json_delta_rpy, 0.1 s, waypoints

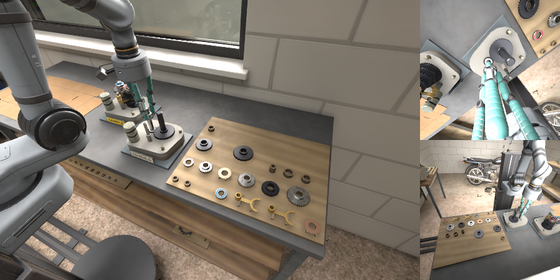R 446 -114 134, -1 0 -100, 0 -100 0, 27. Base. Camera 27 -577 557, 63 33 -70, 43 -90 -4

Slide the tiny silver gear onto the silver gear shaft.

{"arm": {"position": {"x": -0.6, "y": 0.2, "z": -46.9}, "rotation": {"roll": 0.1, "pitch": -0.4, "yaw": -0.1}, "grip": 0.14}, "base": {"forward": 0.0, "left": 0.3, "turn_left": 0.0}}
